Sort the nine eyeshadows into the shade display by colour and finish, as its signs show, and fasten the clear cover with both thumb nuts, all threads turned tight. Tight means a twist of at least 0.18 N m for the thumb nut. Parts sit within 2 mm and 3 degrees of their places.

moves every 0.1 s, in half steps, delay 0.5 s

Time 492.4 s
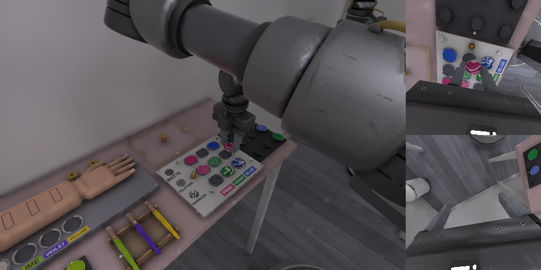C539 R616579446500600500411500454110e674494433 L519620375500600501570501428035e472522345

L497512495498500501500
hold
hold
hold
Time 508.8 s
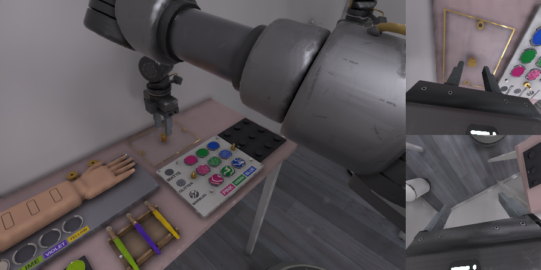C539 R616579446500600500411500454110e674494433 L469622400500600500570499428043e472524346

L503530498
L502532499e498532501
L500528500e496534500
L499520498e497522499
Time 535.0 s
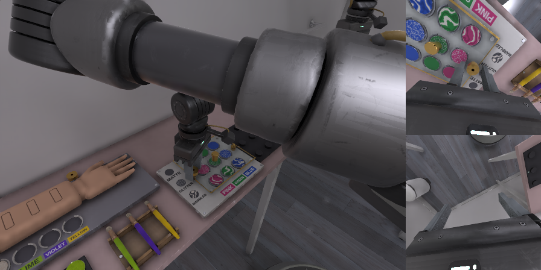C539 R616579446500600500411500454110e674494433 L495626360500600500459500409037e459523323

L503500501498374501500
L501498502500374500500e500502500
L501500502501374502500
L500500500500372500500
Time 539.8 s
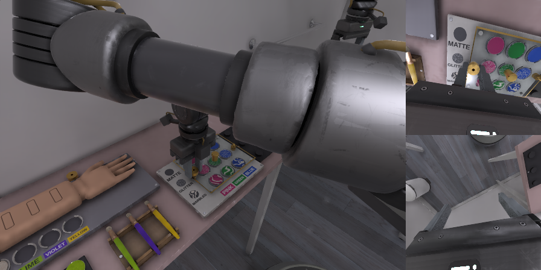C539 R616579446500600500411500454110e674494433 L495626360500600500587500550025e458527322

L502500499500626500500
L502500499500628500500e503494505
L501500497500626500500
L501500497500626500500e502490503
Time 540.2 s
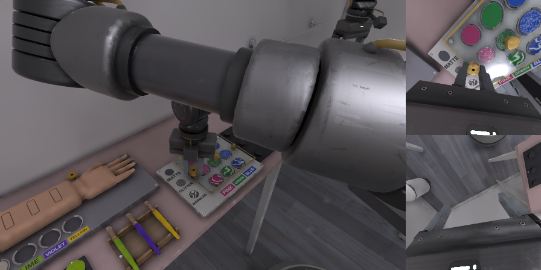C539 R616579446500600500411500454110e674494433 L495626360500600500593500464025e458526322

L501500497500618500500
L499500498500606500500
L499500498500576500500
L499500498500538500500
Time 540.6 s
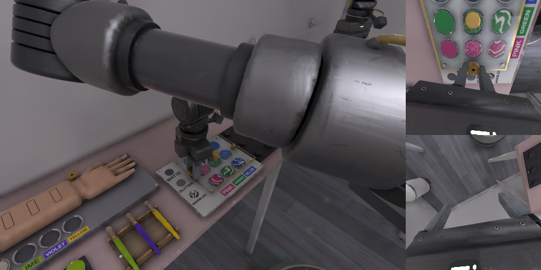C539 R616579446500600500411500454110e674494433 L495626360500600500531500405025e458525323

hold
hold
L499500498500500500512
hold
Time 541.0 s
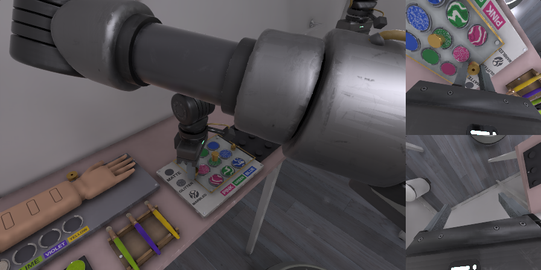C539 R616579446500600500411500454110e674494433 L495626360500600500461500408025e459524323

hold
hold
L502500499500494500500
L503500501500466500500e503498505
L500500500500432500500
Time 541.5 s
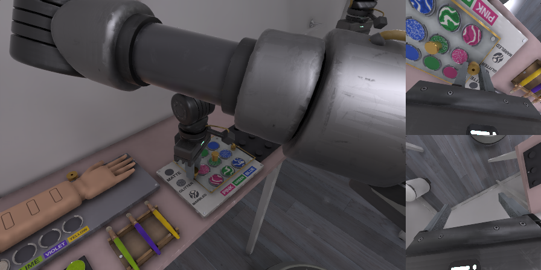C539 R616579446500600500411500454110e674494433 L495626360500600500457500410029e459524323

L500500500500400500500
L500500500500382500500e498508497
L502500499500376500500
L501498502500374500500e500502500
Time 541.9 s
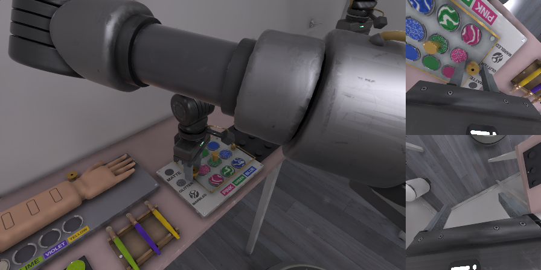C539 R616579446500600500411500454110e674494433 L495626359500600500460500408037e459524323

L501500502500372500500
L501500502500374500500
L500500500500374500500e498506497
L500500500500374500500
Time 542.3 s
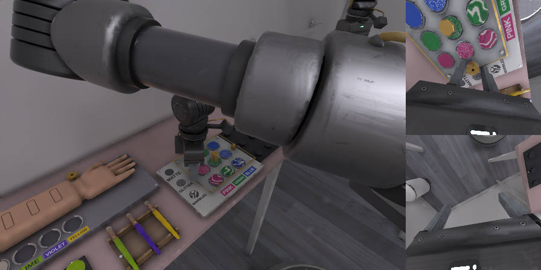C539 R616579446500600500411500454110e674494433 L495626359500600500529500404037e458525323

L500500500500372500500
L500500500500374500500e498504497
L500498500500374500500
L500500500500374500500
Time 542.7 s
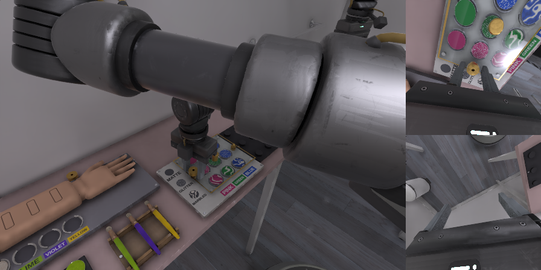C539 R616579446500600500411500454110e674494433 L495626360500600500592500462037e458526322

L500500500500374500500
Re499500498 L500500500500374500500e500504500
L500500500500374500500
L500500500498374501500
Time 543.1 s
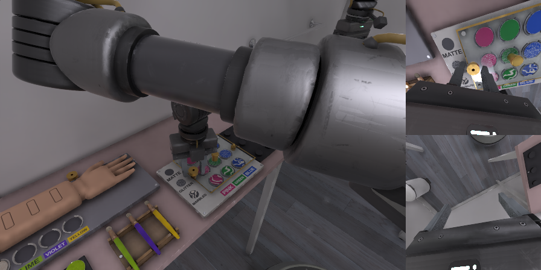C539 R616579446500600500411500454110e674494433 L495626360500600500588500548037e458527322

L499500498499374498500
Re500500500 L500500500500374500500e499502498
L499500498500374500500
L500498500500374500500
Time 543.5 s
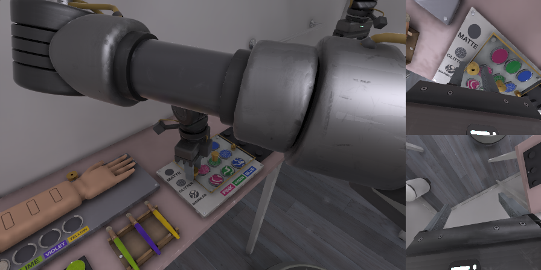C539 R616579446500600500411500454110e674494433 L495626360500600501518499598037e457529321

L499500498500374500500e497508495
L500500500500376500500
L500500500500388500500
Re499500498 L502500499499408498500e500502500
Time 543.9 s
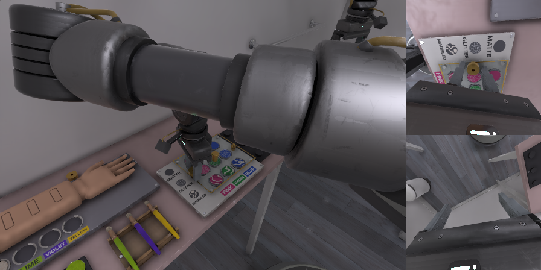C539 R616579446500600500411500454110e674494433 L495626360500600500436500577037e457530321

L500500500500444500500
hold
hold
hold
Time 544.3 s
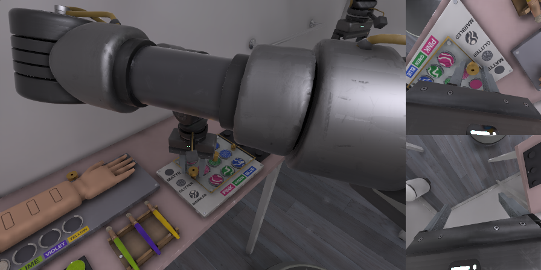C539 R616579446500600500411500454110e674493433 L495626360500600500400500500037e457532320

L500500500500500500482
hold
hold
hold
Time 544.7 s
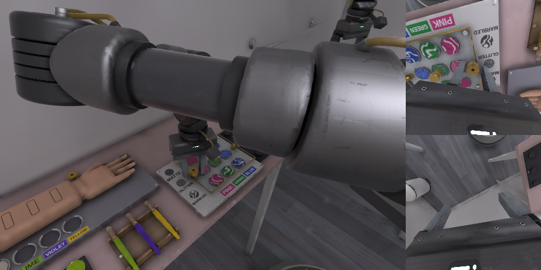C539 R616579446500600500411500454110e674493433 L495626360500600500406500467037e457532320

hold
hold
L499498498500518500492
L499498498500552500500
L499498498500586500500
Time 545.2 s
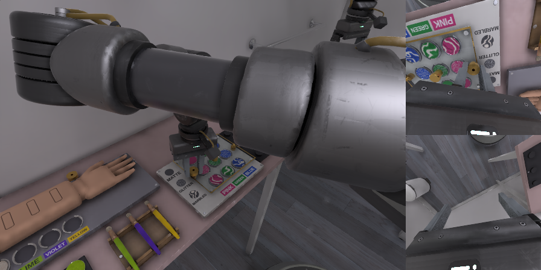C539 R616579446500600500411500454110e674493433 L495626360500600500406500467025e457532320

L499500498500610500500e502492503
L499500498500624500500
L500500500500628500500
L500500500500628500500e499492503
Re500502504 L500500500500626500500
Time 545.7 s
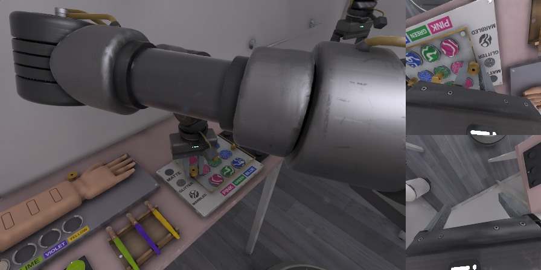C539 R616579446500600500411500454110e674493433 L495626360500600500401500489025e457532320

L500500500500628500500
L500500500500626500500e502494503
L500500500500628500500
L500500500500628500500
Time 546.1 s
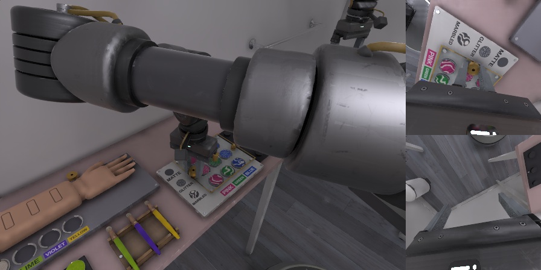C539 R616579446500600500411500454110e674493433 L495626360500600500425500567025e457531321

L500500500500628500500e503492505
L500500500500628500500
L500500500500626500500
L500500500500626500500e499490503
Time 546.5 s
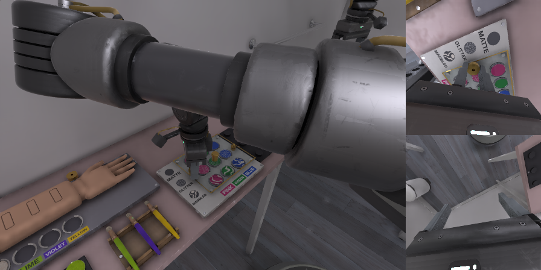C539 R616579446500600500411500454110e674494433 L495626360500600500505500600025e458529321

L502500499500626500500
L502500499500626500500
L502500499500626500500e500492500
L502500499500628500500
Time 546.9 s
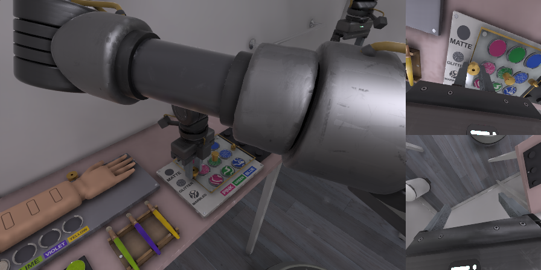C539 R616579446500600500411500454110e674495433 L495626360500600500581500559025e458528322

L502500499500626500500
L502500499500628500500e502494503
L501500497500628500500
L501500497500628500500e500490500
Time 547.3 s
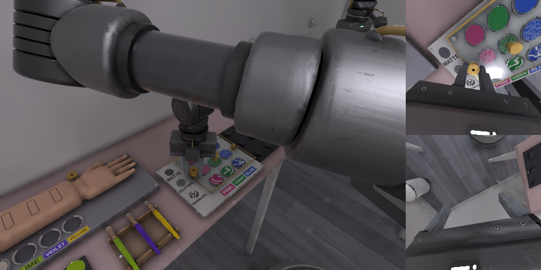C539 R616579446500600500411500454110e674494433 L495626360500600500597500475025e458526323

L501500497500618500500
L501500497500606500500
L501500497500574500500
L501500497500536500500
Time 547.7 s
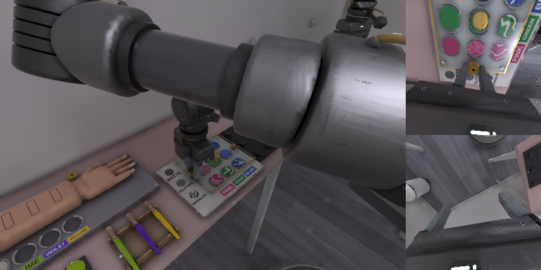C539 R616579446500600500411500454110e674494433 L495626360500600500541500409025e458525323

hold
hold
L501500497500500500512
hold
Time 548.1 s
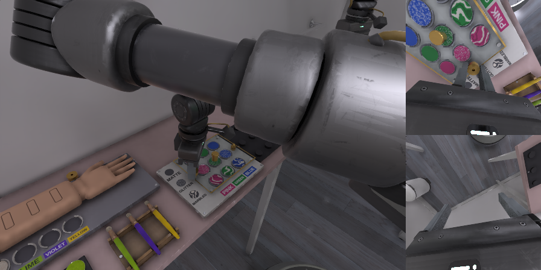C539 R616579446500600500411500454110e674494433 L495626360500600500465500406025e459524323

hold
hold
L500498500500494500500
L500500500500468500500e501496502
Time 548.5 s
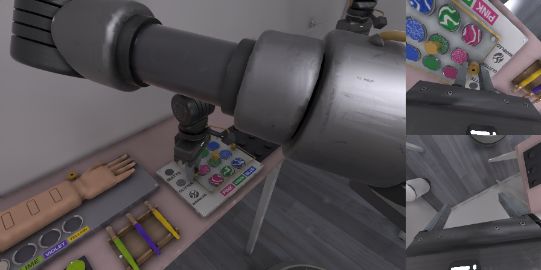C539 R616579446500600500411500454110e674494433 L495626360500600500457500410025e459524323

L500500500500436500500
L500500500500408500500
L500498500500392500500
L500500500500382500500e500504500
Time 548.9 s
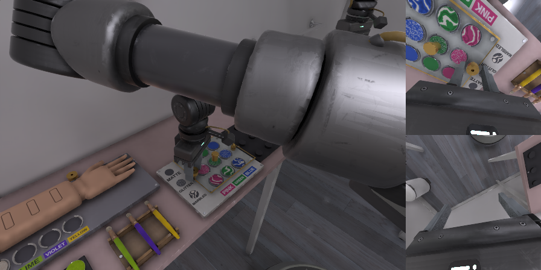C539 R616579446500600500411500454110e674494433 L495626359500600500457500410037e459524323

L500500500500380500500
L501500502500380500500
L502500499500384500500
L500500500500382500500e499504498
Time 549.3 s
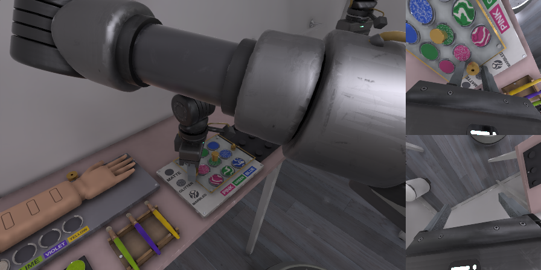C539 R616579446500600500411500454110e674494433 L495626359500600500504500400037e458525323

L500500500500382500500
L501500502500382500500
L501500502500382500500e499506498
L500498500500384500500
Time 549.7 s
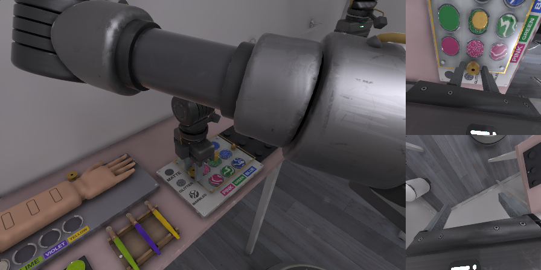C539 R616579446500600500411500454110e674494433 L495626360500600500576500435037e458526322

L500498500500382500500
L500500500500382500500e498502497
L500502500500380500500
L500500500500380500500
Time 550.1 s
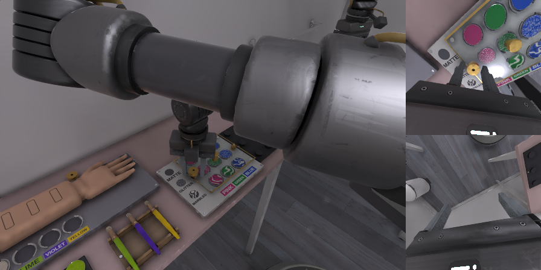C539 R616579446500600500411500454110e674494433 L495626360500600500599500512037e458527322

L500500500500384500500
L499500498500384500500e501506497
L499500498500384500500
L500498500500380500500
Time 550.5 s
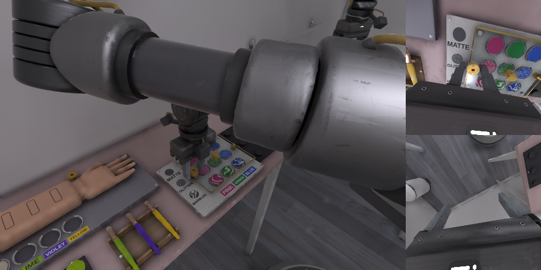C539 R616579446500600500411500454110e674494433 L495626360500600500558500581037e458528321

Re498500501 L500500500499384498500e500504500
L500500500499394498500
L499500498500416500500
L499500498500448500500
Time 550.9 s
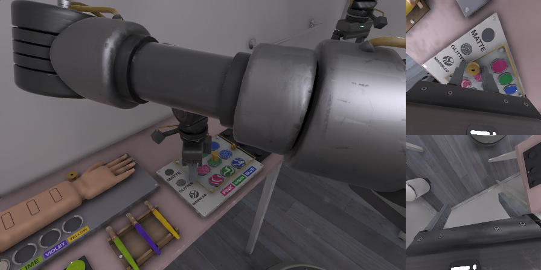C539 R616579446500600500411500454110e674494433 L495626360500600500480500598037e457530321

hold
L501500502500496500500
hold
hold
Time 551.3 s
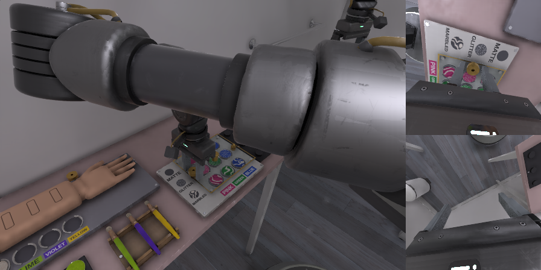C539 R616579446500600500411500454110e674494433 L495626360500600500418500557037e457531320

L500498500500500500482
hold
hold
hold
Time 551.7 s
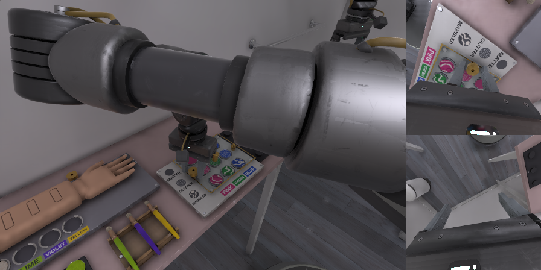C539 R616579446500600500411500454110e674494433 L495626360500600500410500543037e457531320

L498500501500520500500
L498500501500552500492
L498500501500586500500e503494505
L498500501500608500500
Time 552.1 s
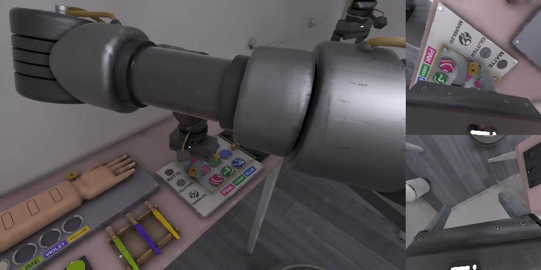C539 R616579446500600500411500454110e674494433 L495626360500600500410500543025e457531320

L500500500500622500500
L500500500501628502500e504492507
L500500500500628500500
L500500500500626500500
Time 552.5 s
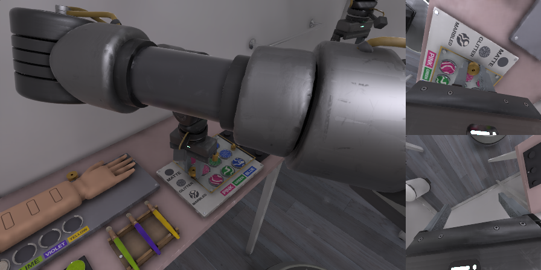C539 R616579446500600500411500454110e674494433 L495626360500600500422500562025e457531320

L500500500500626500500e500492504
L500500500502626499500
L500500500502626499500
L502500499500628500500e502494503
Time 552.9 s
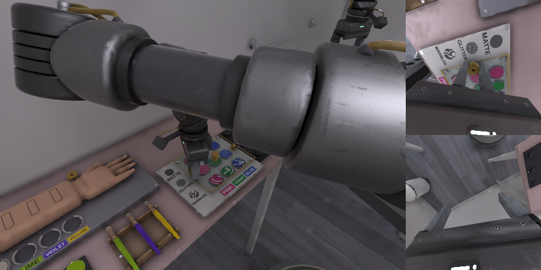C539 R616579446500600500411500454110e674495433 L495626360500600500494500600025e458529321

L502500499500626500500
L501500497500626500500e502492503
L501500497500626500500
L501500497500628500500e502492503
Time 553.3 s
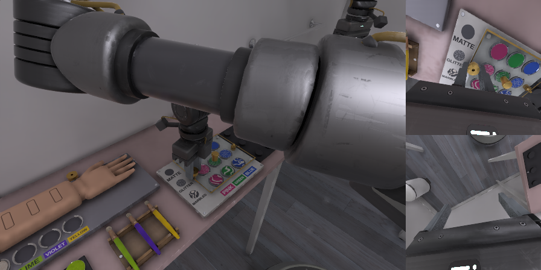C539 R616579446500600500411500454110e674494434 L495626360500600500573500569025e458528322

L501500497500620500500
L501500497500602500500
L501500497500586500500e502492503
L501500497500570500500
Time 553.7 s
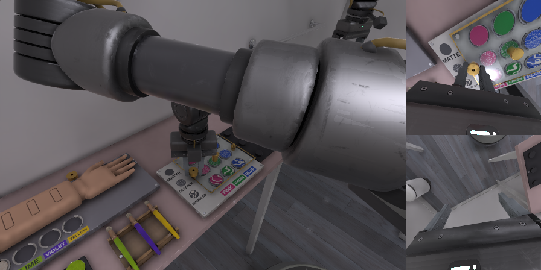C539 R616578446500600500411500454110e674494433 L495626360500600500599500488025e458527322

L499500498499558498500
L501500497499544498500
L501500497500530500500
L502500499500516500500
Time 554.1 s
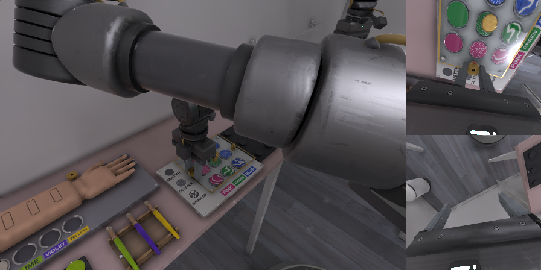C539 R616579446500600500411500454110e674494433 L495626360500600500562500422025e458526323

hold
hold
hold
L502500499500502500516
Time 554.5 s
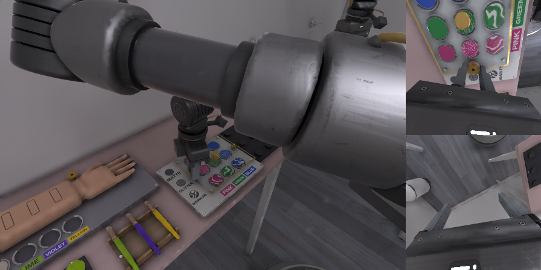C539 R616579446500600500411500454110e674494433 L495626360500600500531500405027e458525323

hold
hold
hold
hold
hold
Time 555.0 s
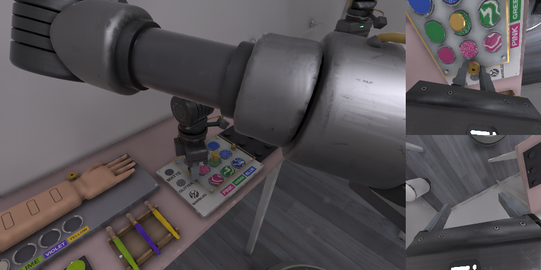C539 R616579446500600500411500454110e674494433 L495626360500600500527500404027e458525323

L499488498500498500500
L497470499500494500500
L490450499500472500500
L479438496500440500500e493456469
L470440493500412500500e494460464
L464458491500400500500e491478461
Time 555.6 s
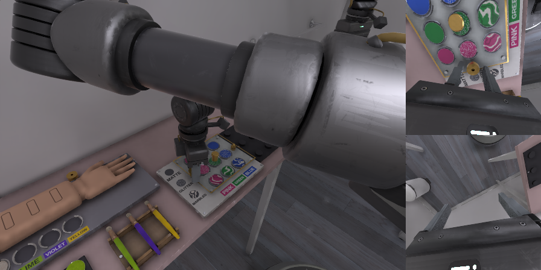C539 R616579446500600500411500454110e674494433 L495626360500600500526500404043e458525322

L462476491499394498500e493492465
L460486492499392498500
L461494493498392501500
L461496493498392501500
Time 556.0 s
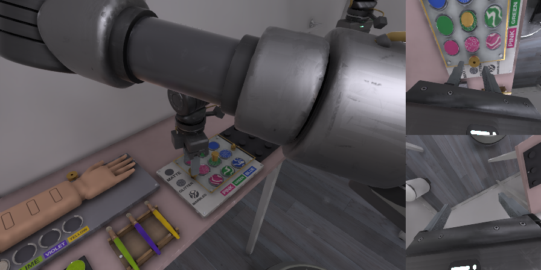C539 R616579446500600500411500454110e674494433 L492616359500600501552500415043e457517317

L461500493500392500500
L461500493500390500500e493504474
L463500492498392501500e495504480
L461500493498392501500e496506481
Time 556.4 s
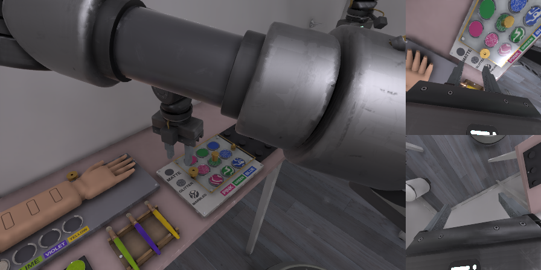C539 R616579446500600500411500454110e674494433 L484611357501600500596499472043e455517310

L463502492500392500500e495508477
L463500492501392502500e496506479
L463498492501392502500e496506479
L461500493500392500500e498508485
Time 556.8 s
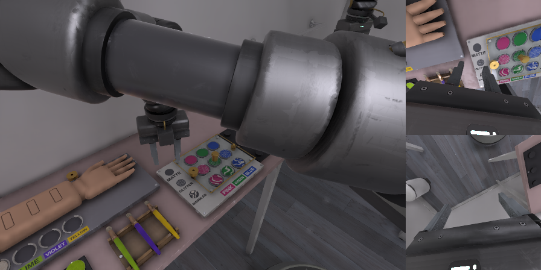C539 R616579446500600500411500454110e674494433 L476611356501600500589499546043e454518305

L461500493500392500500
L460500492498390501500
L463500492498392501500
L463500492500392500500
